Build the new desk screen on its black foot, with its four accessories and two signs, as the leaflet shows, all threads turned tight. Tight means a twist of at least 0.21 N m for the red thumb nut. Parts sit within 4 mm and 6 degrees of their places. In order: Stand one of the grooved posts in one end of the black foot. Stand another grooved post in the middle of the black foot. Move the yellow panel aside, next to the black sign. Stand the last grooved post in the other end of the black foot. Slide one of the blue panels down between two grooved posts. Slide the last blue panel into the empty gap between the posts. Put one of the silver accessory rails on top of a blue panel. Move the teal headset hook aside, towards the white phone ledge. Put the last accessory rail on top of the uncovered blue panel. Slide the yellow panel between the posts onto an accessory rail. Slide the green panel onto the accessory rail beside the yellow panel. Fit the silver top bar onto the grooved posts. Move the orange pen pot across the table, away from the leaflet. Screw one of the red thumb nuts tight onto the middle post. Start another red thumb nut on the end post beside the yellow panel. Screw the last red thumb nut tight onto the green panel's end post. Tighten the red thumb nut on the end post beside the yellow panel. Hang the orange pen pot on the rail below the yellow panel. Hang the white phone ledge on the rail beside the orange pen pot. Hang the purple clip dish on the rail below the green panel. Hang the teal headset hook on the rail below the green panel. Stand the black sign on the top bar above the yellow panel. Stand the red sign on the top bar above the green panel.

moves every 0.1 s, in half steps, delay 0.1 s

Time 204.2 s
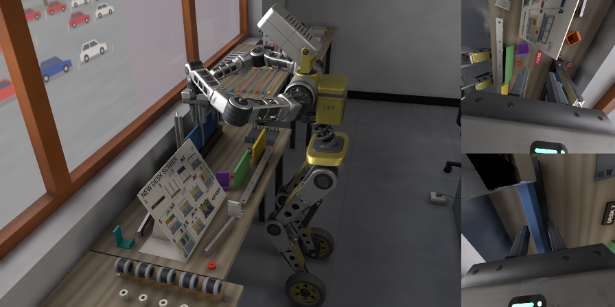C529 R463727746500600500595500468034e529655769 L461677632500600500405500532034e499642574

R500474500e502478499 L504518482500488500500
R502448499 L510536461500472500500
R506424498 L517554439500446500500
R515412499502498499500 L519564428500422500500
R535412503509490497500 L521570425500410500500
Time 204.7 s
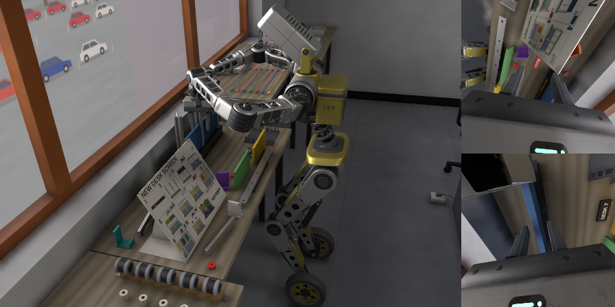C529 R464717745500600500595500468034e531648770 L463684624500600500400500510050e504646568

R555420511516482492500 L520570425500408500500
R568432525523474488500 L520568423500408500500
R577446539526468484500 L520568423500408500500
R581460550523472486500 L520570425500408500500
R581472556516482490500 L520570425500408500500
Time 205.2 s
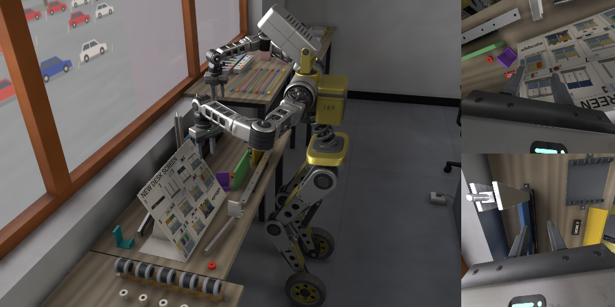C529 R479697750505598517599497487034e539635775 L468704603500600500428500431050e521657554

R580484559501498497500e576488554 L520570425498410501500
R578494560489514504500 L519568426498410501500
R574502559476528510500e556508538 L519568426500408500500e554520485
R568506557471536514500e613536562 L520568423500408500500
R556506546474530516500 L520570425500410500500
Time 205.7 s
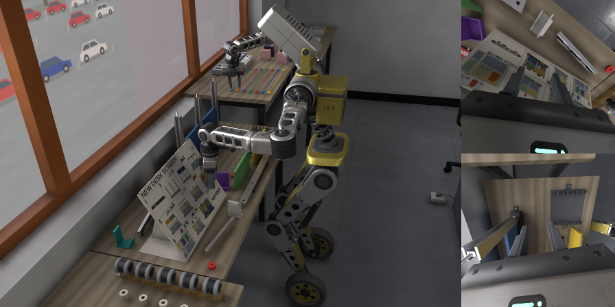C529 R500693766506599514599496484034e561633790 L474723582501600500507500400050e537662548

R538508537484518508500 L522570424498410501500
R517504517492508503500 L518570424498410501500
L517568426500414500500e518504498
L515554440500438500500e515510499
R501500502 L513538457498466501500e508506499
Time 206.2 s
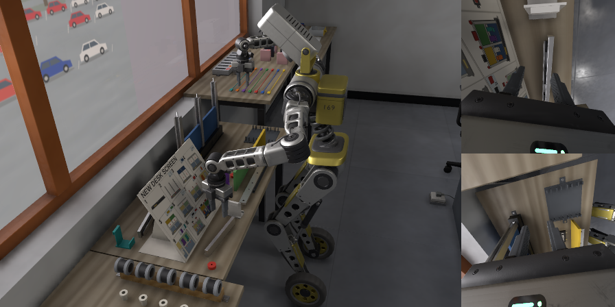C529 R509694774499600500595501469034e578641797 L479742562501600500580500439050e546664547

L505518479498486501500
L502506493
hold
hold
L501512502
